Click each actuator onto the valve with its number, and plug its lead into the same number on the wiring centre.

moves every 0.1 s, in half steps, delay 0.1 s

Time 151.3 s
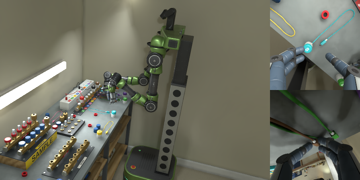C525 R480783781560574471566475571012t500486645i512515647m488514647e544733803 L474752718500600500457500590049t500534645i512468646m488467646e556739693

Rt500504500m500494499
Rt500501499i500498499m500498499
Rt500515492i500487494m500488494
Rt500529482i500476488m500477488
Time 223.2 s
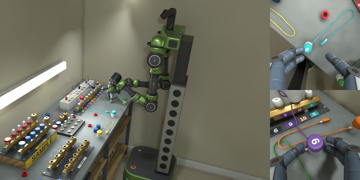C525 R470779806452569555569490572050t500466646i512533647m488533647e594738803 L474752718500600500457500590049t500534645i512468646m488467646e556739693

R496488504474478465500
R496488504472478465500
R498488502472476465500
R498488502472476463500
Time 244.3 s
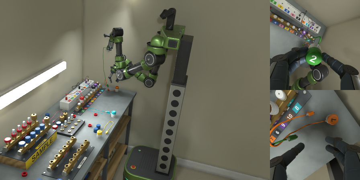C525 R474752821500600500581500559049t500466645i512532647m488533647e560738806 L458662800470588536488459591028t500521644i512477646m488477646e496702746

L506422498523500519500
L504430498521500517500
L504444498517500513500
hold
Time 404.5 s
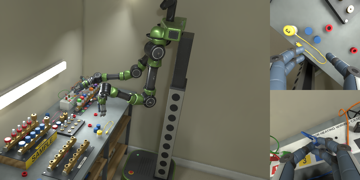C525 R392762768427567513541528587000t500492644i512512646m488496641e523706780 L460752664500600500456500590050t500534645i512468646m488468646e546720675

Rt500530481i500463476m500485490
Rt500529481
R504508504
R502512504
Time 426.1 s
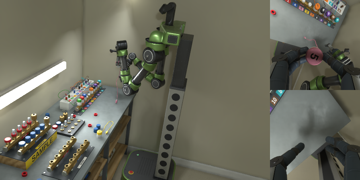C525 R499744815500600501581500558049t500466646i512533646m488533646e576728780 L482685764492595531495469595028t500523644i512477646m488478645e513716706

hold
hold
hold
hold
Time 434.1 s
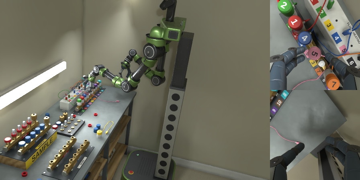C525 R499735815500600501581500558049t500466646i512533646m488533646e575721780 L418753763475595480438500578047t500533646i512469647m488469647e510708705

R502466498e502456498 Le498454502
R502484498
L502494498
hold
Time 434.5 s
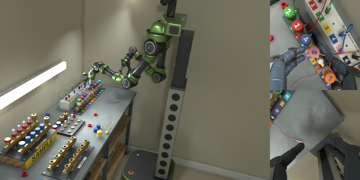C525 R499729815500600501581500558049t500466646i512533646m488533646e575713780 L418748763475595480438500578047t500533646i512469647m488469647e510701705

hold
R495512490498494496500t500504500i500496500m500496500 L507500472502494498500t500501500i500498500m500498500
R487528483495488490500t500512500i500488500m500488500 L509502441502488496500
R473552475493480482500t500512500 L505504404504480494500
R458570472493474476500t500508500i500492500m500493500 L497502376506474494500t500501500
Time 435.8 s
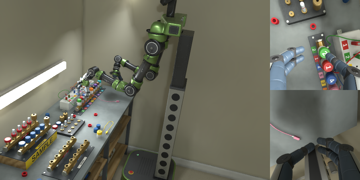C525 R486754803531595497555484582010t500487643i512515645m488515645e558712788 L415747718488598482417500556050t500534646i512467647m488467647e516707687

R485556441495468472500 L534492348508468496500
R491552440495468472500 L540496350508468496500
R499546440497468472500 L546502353508468496500
R507538440497468472500 L554510355508466496500
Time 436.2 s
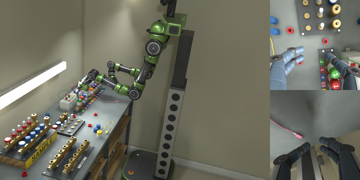C525 R484764794546589501537479590021t500480645i512518647m488518647e548709788 L419746694493599485409499541050t500534646i512467647m488467647e523710679

R511532439497468472500 L561518361510466495500
R513530441497470472500 L567524362510464495500
R509528449499472476500 L573534370510464497500
R506526460499478480500 L578542376510462497500
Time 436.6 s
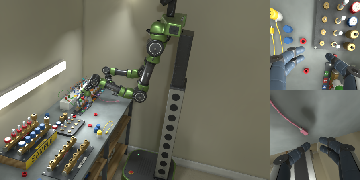C525 R485769785559580509518476596021t500480645i512518647m488518647e540707786 L428748672497599490403500524050t500534646i512467647m488467647e531712675

R503516476499486488500 L582548390510464499500
R501510488 L585552401510464499500
L590548425510466499500
L597546441510466499500
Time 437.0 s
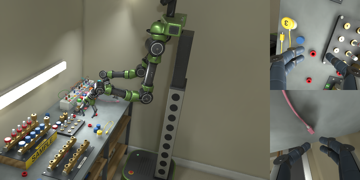C525 R486772780565575515506475597021t500480645i512518647m488518647e535705784 L440756654500600496400500505050t500534646i512467647m488467647e542713674

L603542446510464499500
L603538441510462501500
R502498500 L585530435510466501500
L563522437508474502500
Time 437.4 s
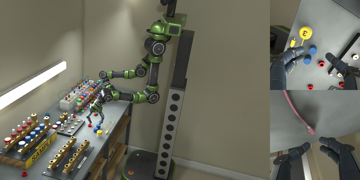C525 R486773780565575515506476597021t500480645i512518647m488518647e534705784 L455762645500600502401500486050t500534646i512467647m488467647e553713678

R502498500 L536512454504484502500
L519506473
L507502490500496500500
hold
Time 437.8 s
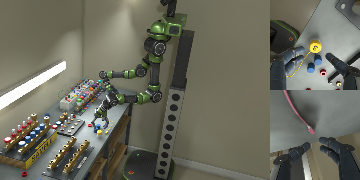C525 R486773780565575515506476597021t500480645i512518647m488518647e534705784 L463765637498600505403500474050t500534646i512467647m488467647e556712681

L504498500
hold
R502502500
R502516502500500498500
R500534502502500498500
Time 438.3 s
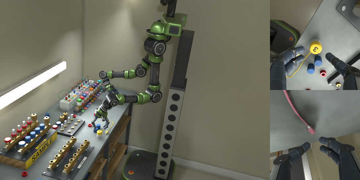C525 R486773780565575515506476597021t500480645i512518647m488518647e534705784 L463765637498600505404500474050t500534646i512467647m488467647e556712681

R500544502
R500548502
R502544502
R502536502500500500500
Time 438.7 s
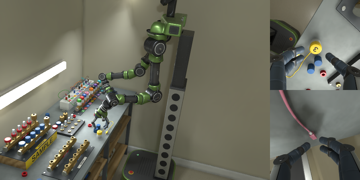C525 R485778780566574515506475597021t500480645i512518647m488518647e531703784 L463765637499600505404500474050t500534646i512467647m488467647e556712681

hold
R504512500
hold
Rt500502501i500496500m500496500
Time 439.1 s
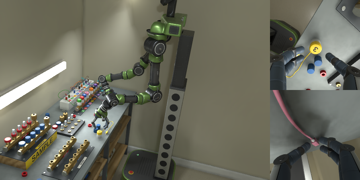C525 R485783780566574515506475597020t500481645i512518647m488518647e529702784 L463765637498600505404500474050t500534646i512467647m488467647e556712681

Rt500503501i500495500m500495500
Ri500495500m500495500
Rt500503501i500495500m500495500
Rt500503501i500495500m500495500
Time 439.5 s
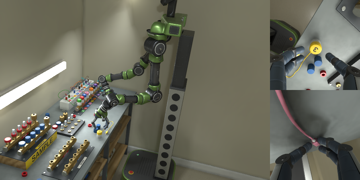C525 R485783780566574515506475597012t500485645i512515647m488514647e528702784 L463766637498600505404500474050t500534646i512467647m488467647e556712681

Rt500504501i500494500m500495500
Rt500505500i500494500m500495500
Rt500500499i500499500m500495500
Rt500502499i500497499m500499500
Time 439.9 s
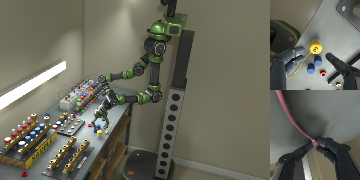C525 R485783780566574516506474597006t500488646i512513647m488509647e528702784 L463765637498600505404500474050t500534646i512467647m488467647e556712681

Rt500516492i500486494m500490495
Rt500530482i500475487m500480488
Rt500537473i500466480m500472482
Rt500533476m500477486
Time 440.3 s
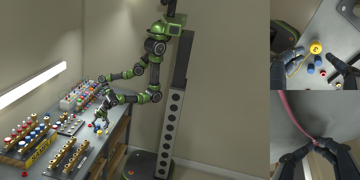C525 R485783780566574516506474596000t500492644i512513647m488502644e528702784 L463765637498600505404500474050t500534646i512467647m488467647e556712681

Rt500530479i500464479m500482488
Rt500529481m500484490
Ri500463479
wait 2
R502476502500502504500
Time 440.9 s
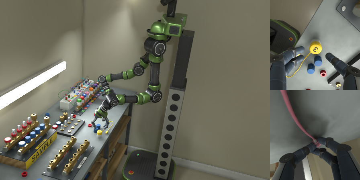C525 R485783780566574516506474596000t500494642i512514647m488496641e528702784 L463765637498600505404500474050t500534646i512467647m488467647e556712681

R500446502499502510500
R488406499499504520500t500527483i500464479m500485490
R476380493500506530500t500522487i500468482m500489493
R457368488500506538500t500517492i500471486m500493496
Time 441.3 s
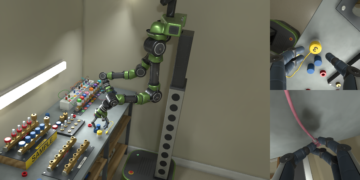C525 R484775780561578515509475596000t500495642i512514647m488497641e534704784 L463765637499600505404500474050t500534646i512467647m488467647e556712681

R441368485502508542500t500521489i500469483m500490494
R423374482502508544500t500525485i500466481m500487492
R411380483500508544500t500528481i500464478m500484489
R401386483500506544500t500529480i500462477m500483489
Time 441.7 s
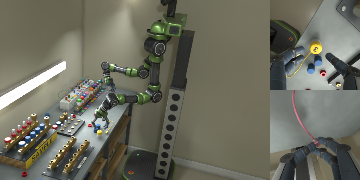C525 R474755777543589513518477596000t500494643i512514647m488497641e540707783 L463765637498600505404500474050t500534646i512467647m488467647e556712681

R397390485500506544500
R393396488500506542500t500526483i500463478m500486491
R391400490500508542500t500521488i500467481m500490494
R387406492500508544500t500516492i500471484m500494496
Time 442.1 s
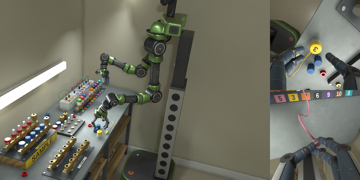C525 R457739775522597512526482595000t500494643i512514647m488496641e534705783 L463765637499600505404500474050t500534646i512467647m488467647e556712681

R382410494502508544500t500510496i500475488m500498499
R378416496502508544500t500510496i500477488m500498499
R376422501500508544500
R372432505500506546500t500513494i500475488m500496498
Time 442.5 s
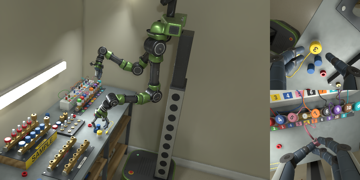C525 R438726774500599512533489594000t500493644i512514647m488498642e526700783 L463765637498600505404500474050t500534646i512467647m488467647e556712681

R368442509500506546500i500476488
R365458513503508548500t500518491i500473486m500493496
R365476517501508548500t500521489i500470484m500490494
R375508521501508548500t500524485i500468481m500487492
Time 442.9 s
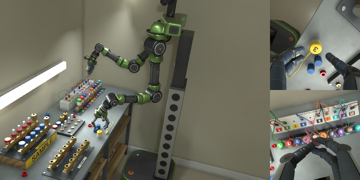C525 R417717775477596513538497592000t500493644i512513647m488497642e518695783 L463765637498600505404500474050t500534646i512467647m488467647e556712681

R389540526500508546500t500527483i500465479m500485491
R413580525503508548500t500530480i500462476m500484489
R437612523503508548500
R463636518503508548500
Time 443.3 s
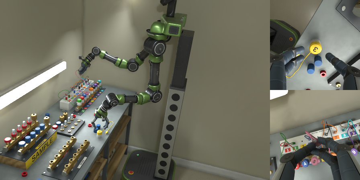C525 R399723778455588514542506591000t500494643i512514647m488495641e515693783 L463765637498600505404500474050t500534646i512467647m488467647e556712681

R483644515501508548500t500529481
R497640510500506542500
R506630508502506532500
R508608508501504520500
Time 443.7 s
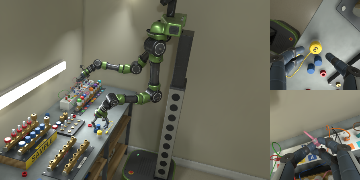C525 R394744780436575516542516589000t500494643i512514647m488495641e523698784 L463765637498600505404500474050t500534646i512467647m488467647e556712681

R508586504
R506554504t500524486i500465479m500488493
R506528502500502502500t500519490i500468482m500492495
Rt500513494i500472485m500496498
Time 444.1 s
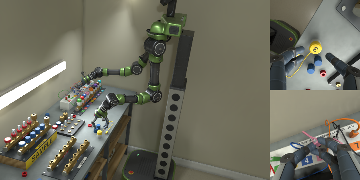C525 R394757780432571518542519589000t500494643i512513647m488495641e524699784 L463765637499600505404500474050t500534646i512467647m488467647e556712681

Rt500509497i500476488m500499500
Rt500510496m500499499
hold
hold
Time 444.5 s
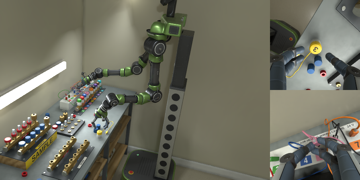C525 R395757780432571518543519589000t500492645i512513647m488497642e524699783 L463765637498600505404500474050t500534646i512467647m488467647e556712681

R502502500496500502500
R504504500492500504500
R504506502488500507500
R506506502486500509500
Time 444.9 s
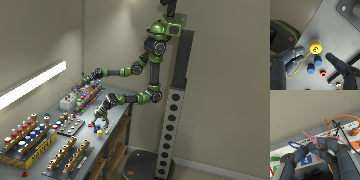C525 R395758780431570517542521588000t500492645i512513647m488497642e524699784 L463765637499600505404500474050t500534646i512467647m488467647e556712681

R506508502486500509500
R506508502486500509500
R504510502
R502512502
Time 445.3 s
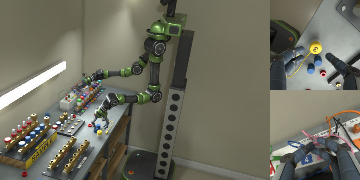C525 R395759780428568512541529586000t500492645i512513647m488497642e525700784 L463765637498600505404500474050t500534646i512467647m488467647e556712681

R500516502
R500518502
R500516500
R502512500t500519489i500481492m500496498
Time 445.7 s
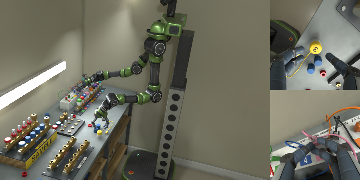C525 R395761780427567511541531586000t500491645i512512646m488497642e524699785 L463765637498600505404500474050t500534646i512467647m488467647e556712681

Rt500523486i500478490m500493496
Rt500526484i500475489m500491495
Rt500528482i500471486m500488493
Rt500530479i500468483m500486490
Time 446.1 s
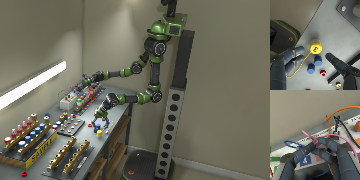C525 R395762781427567511541531586000t500494643i512514647m488496641e523699785 L463765637498600505404500474050t500534646i512467647m488467647e556712681

Rt500532476i500465481m500484489
hold
hold
R504508496t500530478
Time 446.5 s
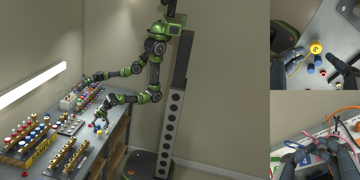C525 R395762781427567511541531586000t500495642i512515647m488495640e523699785 L463765637498600505404500474050t500534646i512467647m488467647e556712681

R504512496
R504516496
R504520496
R504524498
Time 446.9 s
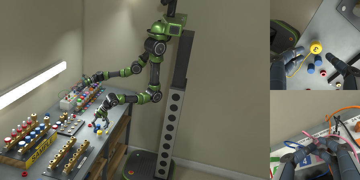C525 R395762781427567511541531586000t500495642i512515647m488495640e523699785 L463765637498600505404500474050t500534646i512467647m488467647e556712681

hold
hold
hold
hold
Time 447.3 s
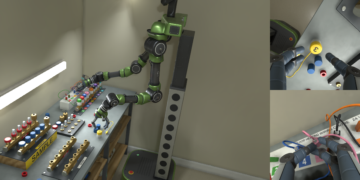C525 R394763780426567511541531586000t500495642i512515647m488495640e522698785 L463765637498600505404500474050t500534646i512467647m488467647e556712681

R504508500t500530479i500465481
R502500500500500500500t500521487i500473487m500494496
Rt500501498i500490495m500510503
R502500500t500486503i500503499m500522506
R502500502t500484504i500504499m500522506
